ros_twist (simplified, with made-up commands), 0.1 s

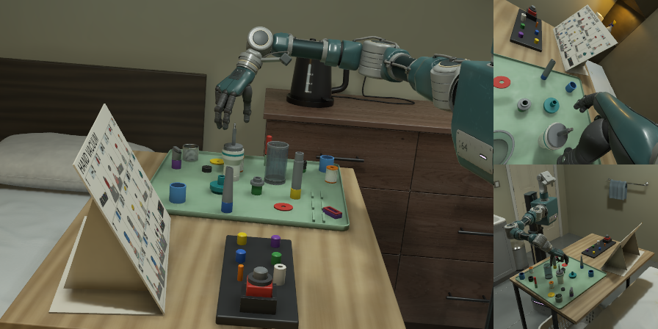R 472 -526 166, 0 0 -100, 77 64 0, 87, tips 15 -4 124, 23 97 126, 6 99 125, -10 40 66, -21 39 60. Base. Camera 880 1192 615, -24 -92 -31, -97 23 7

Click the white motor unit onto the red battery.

twist: {linear: {x: -0.003, y: 0.001, z: -0.149}, angular: {x: 0.00, y: 0.00, z: 0.00}}
gripper: {position: 0.080}
thumb: {thumb_x: 0.001, thumb_y: 0.023, thumb_z: 0.001}
index: {index_x: -0.001, index_y: -0.019, index_z: 0.000}
middle: {middle_x: 0.000, middle_y: -0.017, middle_z: 0.000}
ring: {ring_x: 0.000, ring_y: 0.000, ring_z: 0.000}
little: {little_x: 0.000, little_y: 0.000, little_z: 0.000}
cmd_vel: {linear: {x: 0.000, y: 0.000}, angular: {z: 0.00}}
